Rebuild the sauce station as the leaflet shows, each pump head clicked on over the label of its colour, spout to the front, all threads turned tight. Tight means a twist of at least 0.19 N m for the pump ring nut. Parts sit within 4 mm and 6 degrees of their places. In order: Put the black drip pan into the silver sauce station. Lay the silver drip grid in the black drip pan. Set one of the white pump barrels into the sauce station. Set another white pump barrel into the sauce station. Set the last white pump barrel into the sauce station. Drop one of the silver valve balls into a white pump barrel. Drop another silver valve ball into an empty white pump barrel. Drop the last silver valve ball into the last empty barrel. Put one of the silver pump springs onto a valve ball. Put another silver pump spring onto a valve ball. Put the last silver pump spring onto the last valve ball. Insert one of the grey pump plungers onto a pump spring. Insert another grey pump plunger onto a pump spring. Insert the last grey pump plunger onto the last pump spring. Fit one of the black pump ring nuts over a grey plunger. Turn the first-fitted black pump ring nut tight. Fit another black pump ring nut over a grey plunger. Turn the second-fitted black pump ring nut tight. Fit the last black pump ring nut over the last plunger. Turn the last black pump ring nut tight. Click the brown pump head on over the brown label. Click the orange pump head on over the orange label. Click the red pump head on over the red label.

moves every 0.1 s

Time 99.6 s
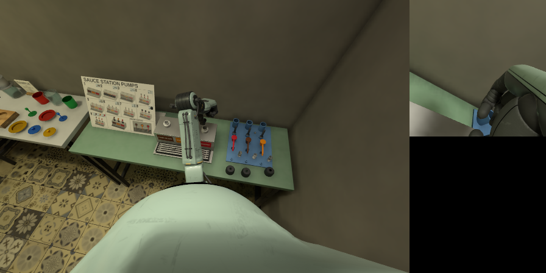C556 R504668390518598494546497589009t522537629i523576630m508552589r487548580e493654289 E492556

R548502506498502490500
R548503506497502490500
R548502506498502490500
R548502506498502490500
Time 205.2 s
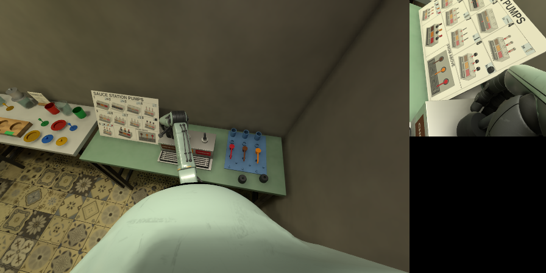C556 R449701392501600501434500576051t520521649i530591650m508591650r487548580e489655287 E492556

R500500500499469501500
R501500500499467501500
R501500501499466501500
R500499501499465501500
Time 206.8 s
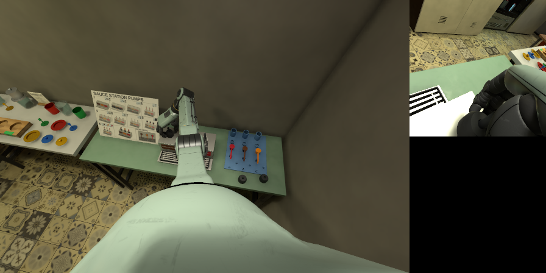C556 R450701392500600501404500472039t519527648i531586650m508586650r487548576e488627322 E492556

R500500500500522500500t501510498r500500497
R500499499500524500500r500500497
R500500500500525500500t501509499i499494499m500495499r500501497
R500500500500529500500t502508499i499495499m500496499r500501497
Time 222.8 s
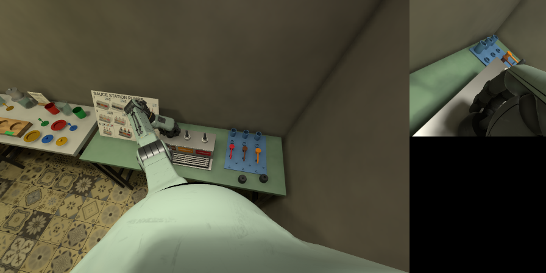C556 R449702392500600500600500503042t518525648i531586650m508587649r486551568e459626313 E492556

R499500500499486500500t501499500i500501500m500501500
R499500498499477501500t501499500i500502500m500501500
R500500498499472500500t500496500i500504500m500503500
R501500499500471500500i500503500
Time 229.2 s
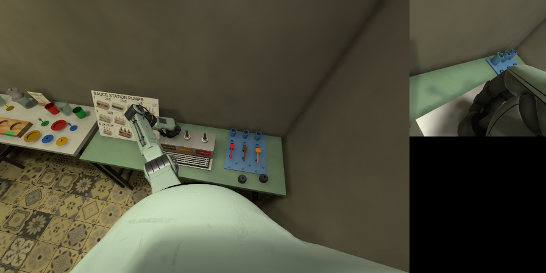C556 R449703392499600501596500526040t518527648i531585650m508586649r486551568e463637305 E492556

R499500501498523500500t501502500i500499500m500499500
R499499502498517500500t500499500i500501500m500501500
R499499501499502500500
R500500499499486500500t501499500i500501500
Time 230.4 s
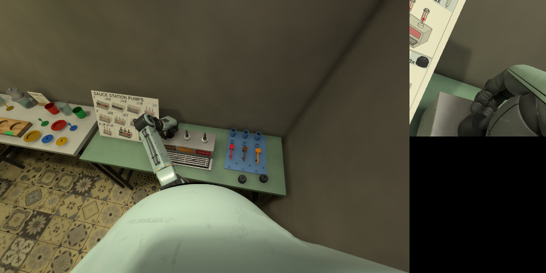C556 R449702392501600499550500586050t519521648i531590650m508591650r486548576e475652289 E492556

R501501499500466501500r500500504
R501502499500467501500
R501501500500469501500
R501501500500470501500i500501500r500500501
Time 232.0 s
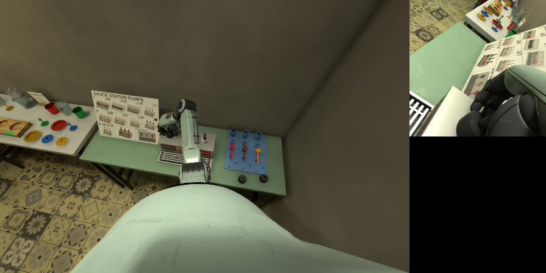C556 R449703392500600501402500519047t519523648i531589650m508589650r486548580e491645303 E492556

R500499499498485500500t500504500i500496500m500495500
Rt500504500i500496500m500496500
Ri500496500m500496500
Rt500499500i500501500m501500500
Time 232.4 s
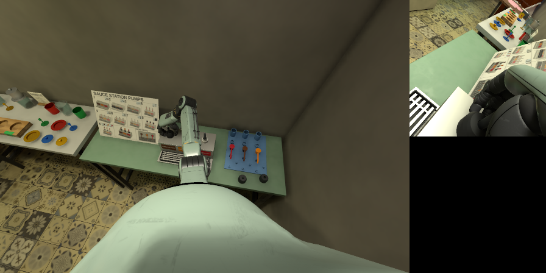C556 R449702392500600500400500510042t519525649i531586650m508586650r486548580e491641308 E492556

R501500500t501508499i499497500m500496499r500500498
R501500500500511500500t502516497i499493499m500493498r500500496
R500500499500527500500t502521495i499490498m499490497
R500500499501535500500r500500496
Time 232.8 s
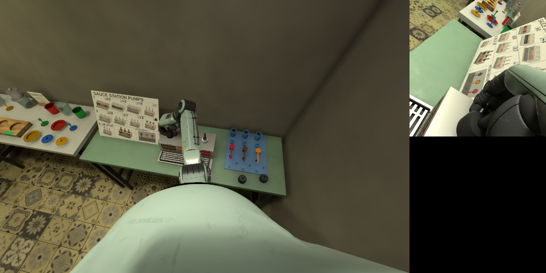C556 R450703391500600500406500535039t519528648i531586650m508585650r486548576e491646302 E492556

R499500499501535500500t502521495i499489497m500488496r500500497
R499500499500533500500r500500497
R499500500500532500500i499489498r500501497
R499500500501532500500r500501497
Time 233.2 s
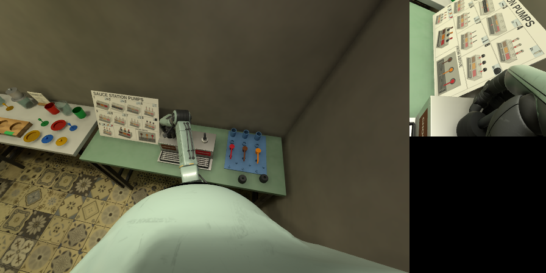C556 R449703391500600499435500576039t519527648i531585650m508585649r486549572e490654289 E492556

R499500499501531499500
R498500500500530499500t503521495m499489497r500501497
R498500500500529500500
R499500500501529500500t504520496r500501498
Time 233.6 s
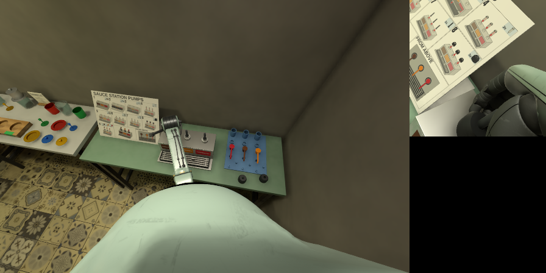C556 R449703391500600499475501597039t519527648i531585650m508585650r486550569e487657283 E492556

R498500500501530499500i499490498r500502498
R498500500500530499500
R498500500500531500500t503519496i499491498m500490497
R498500500500532500500t503518496m500491497
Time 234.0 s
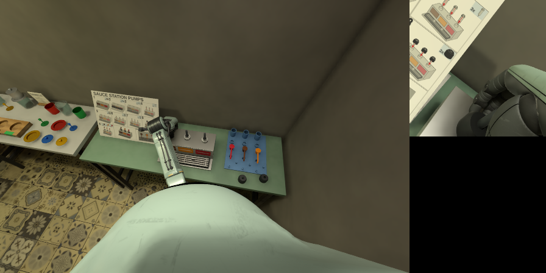C556 R449703391499600500522501598039t519527648i531585650m508585650r486552567e482656282 E492556

R498500501500532499500
R498500501500534499500t503517496
R498500501500537499500
R498500501500536499500
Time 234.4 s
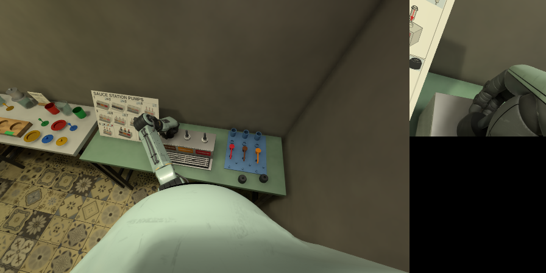C556 R449703392500600500568500573039t516527648i531584650m508585650r486552567e474651290 E492556

R498499501500531499500t506519496
R499499501500525499500
R499499501500521500500t510519497m499489497
R500499500499516500500
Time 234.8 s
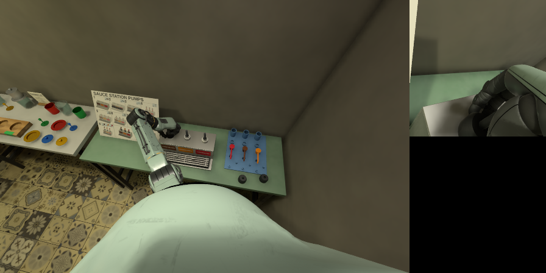C556 R449703392500600500588500548038t514527648i532583649m508586650r486552567e467643299 E492556

Rt512518497i498494499
Rt512517497m500489497
Rt512515497m500490497
Rt510514497i498494499
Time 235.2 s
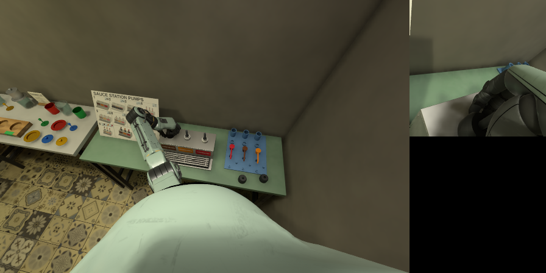C556 R449703392500600499590500543038t517527648i532584650m508586650r486552567e466641300 E492556

R500500500500506500500t506509498i499496499m499494498
R499500501500517500500t500502500i500499500m500499500
R499500501500525500500t499500500i500501500m500501500
R500500500500525500500t499500500
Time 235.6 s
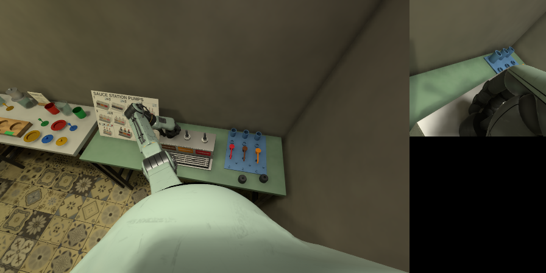C556 R449703392500600500597500523041t516526649i532584650m508588650r486552567e462634307 E492556

R500500499499522500500t500499500i500502500m500500499
R500499499
R500498499500495500500t500496500i500504500m500503500
R500499499500482500500t501495500i499505500m500504500r500498505
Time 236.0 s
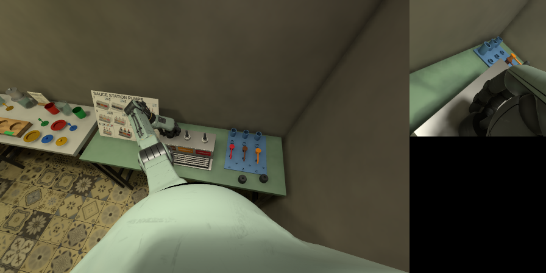C556 R449703392500600499600500508044t516525648i532587650m508589650r486552567e460628312 E492556

R500500499500475500500t502496500m500504500r500499506
R500500499500473500500t503498500m500501500r500499506
R501500500500472500500m500499500r500499507
R501500500501468500500
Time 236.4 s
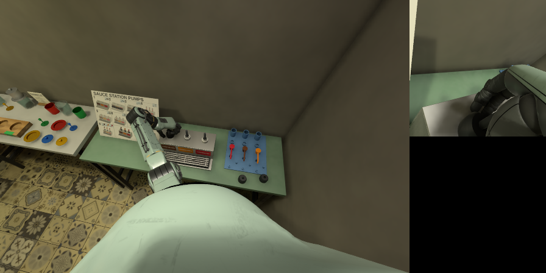C556 R449703392500600499586501551051t519521648i531591650m508592650r486550576e466642300 E492556

R501501499501464500500r500498505
R500500499501463500500t500502500i500498500m500498500
R500500499501469500500t500505500i500495500m500495500
R501500500500478500500m500495500
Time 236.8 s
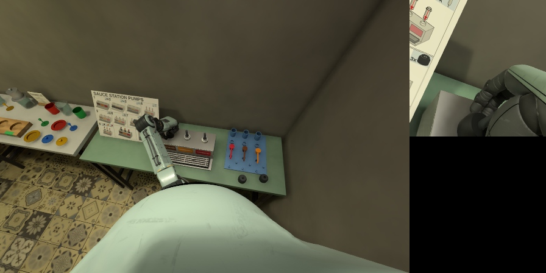C556 R449703392501600499551500586045t519524649i531588650m508588650r486548579e475652288 E492556

R500500500500488501500t500504500i500495500m500495500
Rt500499500i500495500m500495500
Rt501506499i499497499m500496499r500500499
R500501500t501515497i499494498m500493497r500500497
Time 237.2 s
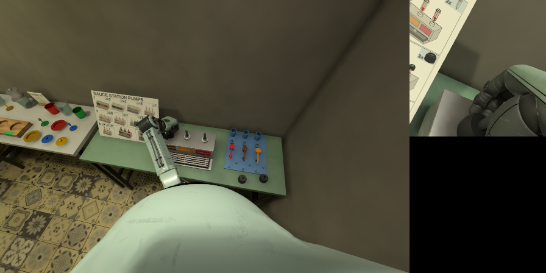C556 R449703392500600499545500589041t520525648i531585650m508586650r486548579e477653286 E492556

R500501500500503500500t502522495i499491498m499491496r500500496
R500500500500516500500
R500500500500530500500i499490498m499490497r500500497
R500500500500533500500t504520496m500489497r500500497
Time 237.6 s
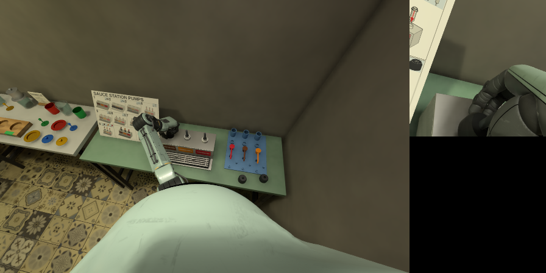C556 R449703392500600500569500573038t513528647i532583649m508586649r486548575e473650290 E492556

R500500500500530499500t508519496r500500497
R500499500499525499500t512519496r500501497
R500499500499521500500t515518497r500501497
R501499499499516500500t517518497i497494499r500501497
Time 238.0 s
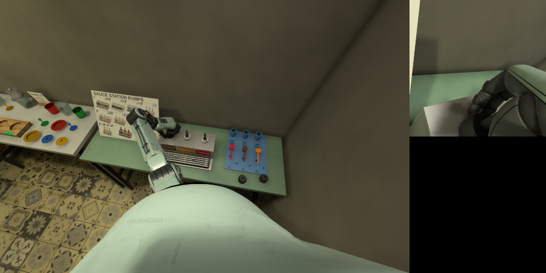C556 R449703392500600499589500545037t510528647i532583649m509586650r486549571e467643299 E492556

R501499499500508500500t519517498r500501497
Rt518516497m499491497r500501498
Rt517515498m499492498r500502498
Rt516514498m499493498
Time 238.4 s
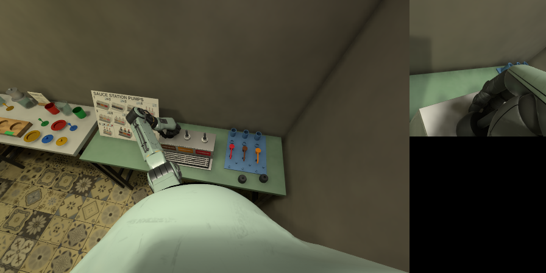C556 R449703392500600500591500543037t512528648i532584650m508584649r486551568e466641300 E492556

R500500501500500500500m499494498
hold
Ri497492498
hold
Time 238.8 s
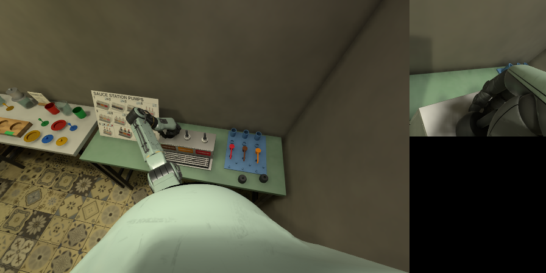C556 R449703391500600499590500543037t513528648i532584650m507584649r486551567e466642300 E492556

R499501502500505500500t510509499i498495499m500497499
R498500502500516501500t502502500i500499500m500499500
R498500503500524501500t501500500i501500500m500501500
R499500502500525500500t498500500
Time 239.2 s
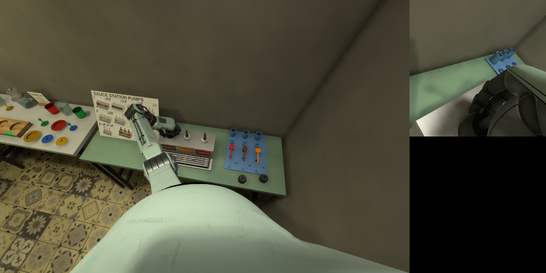C556 R449703392500600500597500525040t513526648i532585650m507586650r486551567e463635306 E492556

R499500500500523500500t499500500i500501500
R499499499499515500500t500499500i500502500m500499500
R499499499499499500500t501497500i499505500m500501500
R499499500500484500500t503495500i499507500m500504500r500498504
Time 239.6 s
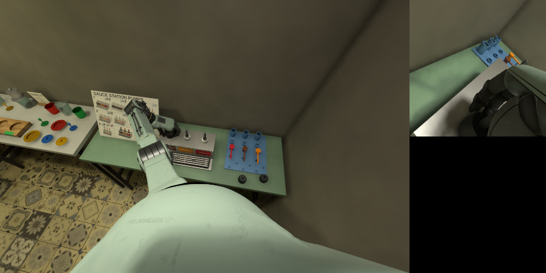C556 R449703392500600499600500506044t513525648i532587650m507588650r486551567e459627312 E492556

R500500500500476500500t505496500i499504500m501505499r500497507
R500500499500473500500t505498500r500498509
R501500499500472500500m501501500r500499507
R501500500501469500500t502500501m500499501r500500505
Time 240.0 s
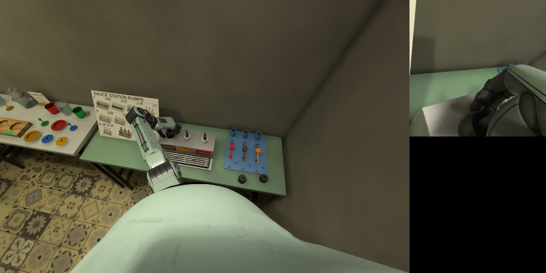C556 R449703392500600499587500549052t518521648i531592650m508593649r486548577e466641300 E492556

R501500500501465500500r500500503
R501501499500463500500t501501500i499499500r500500502
R500500499500468501500t501504500i499495500m500497500
R500500499501475501500t501505500m500494500
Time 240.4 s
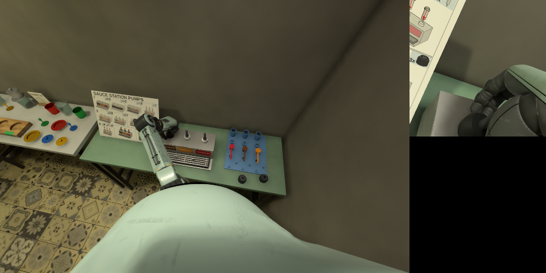C556 R449703392501600499556501583049t519522649i531590650m508591650r486548580e475652289 E492556

R500500500501485500500i500495500
Rt500504500i500495500m500494500
Rt500499500i500499500m500499500
Rt500507498i500497499m500496498r500500499
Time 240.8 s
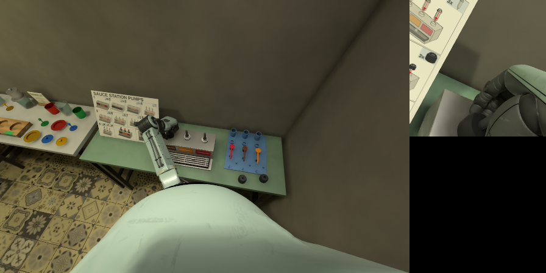C556 R449703392501600500545500590043t519525649i531586650m508587651r486548580e477653286 E492556

R500500500500501501500t501516496i499494498m500493497r500500496
R500501500500513501500t502522495i499490498m500489497
R500500500500528500500r500500496
R500500500500534499500m499488497r500500497
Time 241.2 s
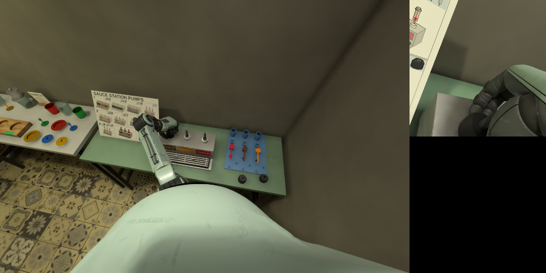C556 R449703392500600500562500579038t515528648i531584650m509587650r486548576e474651290 E492556

R500500500500531500500t507520496m499488496r500500497
R500499500499526500500t512518496r500501497
R501499499499521500500t515517497i498494498m499489496r500501497
R501499498499517499500t517515498i498495499m499489497r500501497
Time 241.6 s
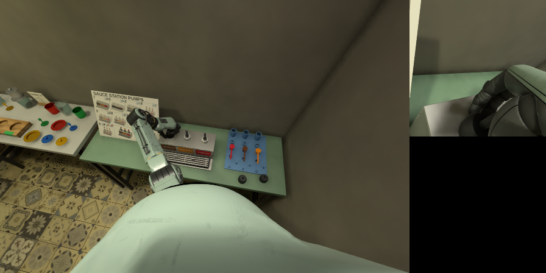C556 R449703391500600500588500547037t511528647i532584649m508586649r486549571e467643298 E492556

R500499499t518515498r500501497
R499499502500504500500i497492499m499492498r500501497
Rr500501498
Rr500502498
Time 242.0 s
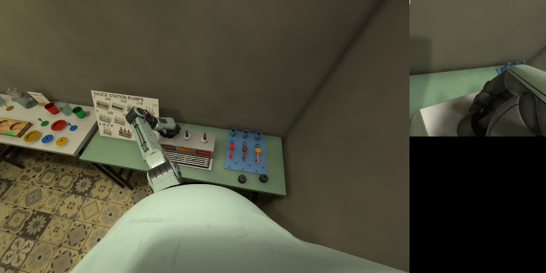C556 R449703392500600500591500542038t517528648i531585650m507585650r486551568e465641301 E492556

R499500501t511519496i498490498m500491497r500501499
R499500501500504501500t509521495i498490497m500490497
R498500502500509501500
R498500502500516500500i498489497
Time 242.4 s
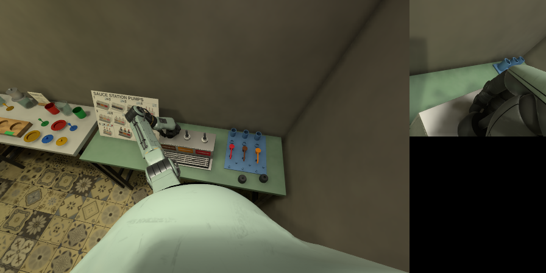C556 R448703392500600500594500533038t517528648i531584649m507586650r486552567e464639303 E492556

R498500502500521500500t511521495
R499500501500523500500
R500500500500521500500
R500500498500513500500t507519495i498492498m500486496
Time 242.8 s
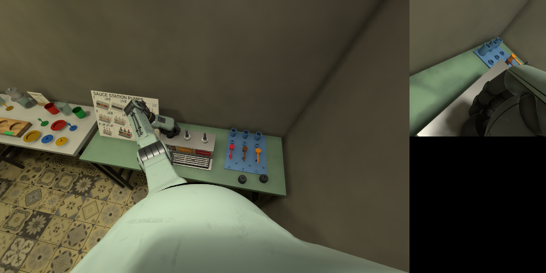C556 R449703393500600501600500505034t525531648i531581649m508588650r486552567e459627312 E492556

hold
R499499495499502501500t501516496m500485496
hold
Rt499516496
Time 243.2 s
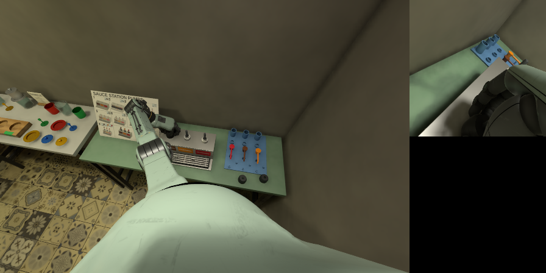C556 R449703393500600500600500503034t526531648i531581649m509587650r486552567e459625314 E492556

R500499499500500500500
hold
hold
Rt498516496i498495499
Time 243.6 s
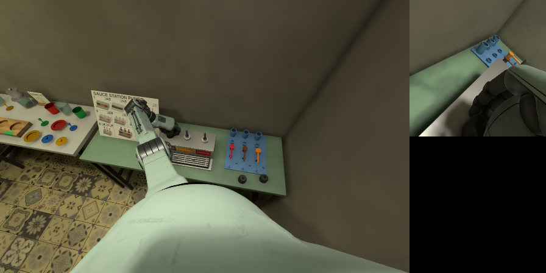C556 R449703393500600501600500504034t525531648i531581649m508587650r486552567e459625314 E492556

R500499499500500500500
hold
hold
hold
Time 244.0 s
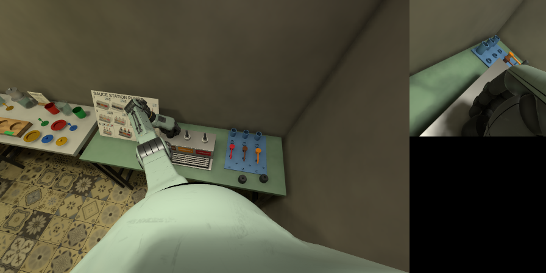C556 R449703393500600501600500504034t524531648i530581649m508587650r486552567e459624314 E492556

Rt497516496i499496499m500487496
R499499497t499508498i500498499m500494498
R499499495499501500500t501500500i500501500m500499500
R499499494t500499500m500501500
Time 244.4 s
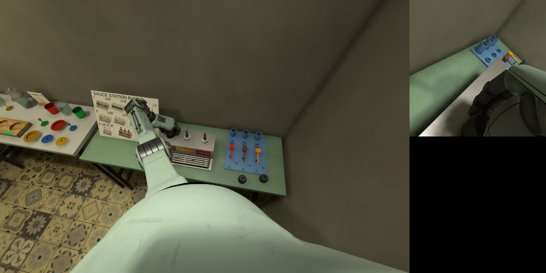C556 R449703393500600500600500503036t525530648i531582649m508588650r486552567e459624314 E492556

R499500495500501501500i499500500
Rt498500500i499500500m500501500
R499500498499500500500t498499500i499500500m500501500
Rt497494500i499504500m500505500r500499501
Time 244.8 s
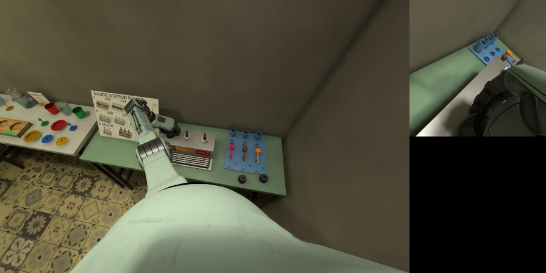C556 R449702393500600500600500502041t525528649i530585650m509590650r486552567e459625314 E492556

Rt495489500i500509500m500507500r500498506
Rt494489500i500511500m500505500
Rt497495500i501507500m500501500r500499506
Ri500502500m500498499r500499507
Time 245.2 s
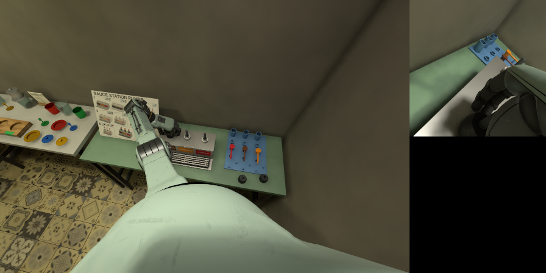C556 R449703392500600500600500502059t520517649i531595650m509595650r486549574e459625315 E492556

Rt500501500i500499500
Rr500499504
Rr500500502
R500499499
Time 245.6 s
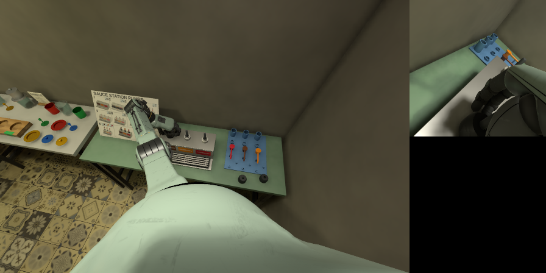C556 R449703392500600500600500502057t520518649i530594650m509594649r486548579e459625314 E492556

hold
R500499500
hold
hold
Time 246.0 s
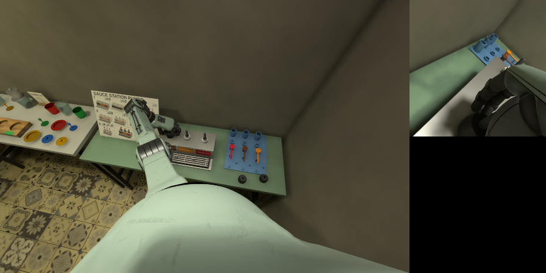C556 R448702392500600500600500502057t520518649i530594650m509594649r486549580e459625314 E492556

R500500500500498500500
R500500500500491500500t500503500i500497500m500498500
R500501499500483500500t500506500i500498500r500500499
R501501498501479500500t499501500i500499500m500499500r500499500
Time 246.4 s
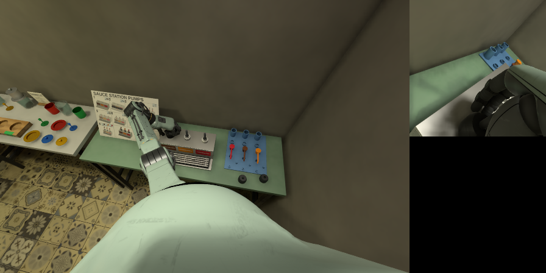C556 R448702392500600499598500520051t520522649i530592650m508592649r486549579e461631309 E492556

R501501498501479500500t500502500i500499500m500499500r500499500
R501502499500478500500t500499500r500500501
R501501499500472500500
R501501499500466500500
